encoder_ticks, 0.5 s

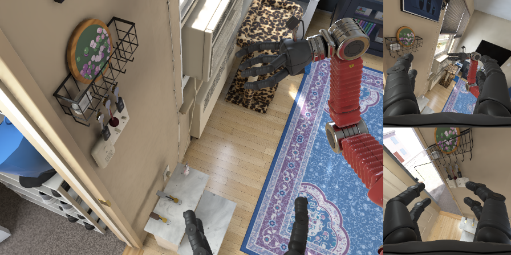R joints 21 47 41 119 -92 90 -79, 447 -439 1539, 83 48 -29, 37 -86 -35, 79, tips 18 -51 147, 18 44 147, -18 44 147, -18 -44 147. L joints 77 19 -27 135 -114 73 -36, 348 -49 1696, 39 -92 -7, -87 -39 29, 126, tips 18 74 147, 18 -74 147, -18 -74 147, -18 74 147. Torso joints 740. Camera 375 86 2138, 19 -47 -86, -92 -38 1
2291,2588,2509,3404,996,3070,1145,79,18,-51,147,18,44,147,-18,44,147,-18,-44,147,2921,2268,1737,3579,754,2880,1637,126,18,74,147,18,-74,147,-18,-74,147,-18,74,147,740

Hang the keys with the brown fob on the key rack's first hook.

2208,2511,2366,3449,784,3003,1127,50,18,-34,147,18,29,147,-18,29,147,-18,-29,147,2923,2268,1737,3577,755,2880,1637,126,18,74,147,18,-74,147,-18,-74,147,-18,74,147,739
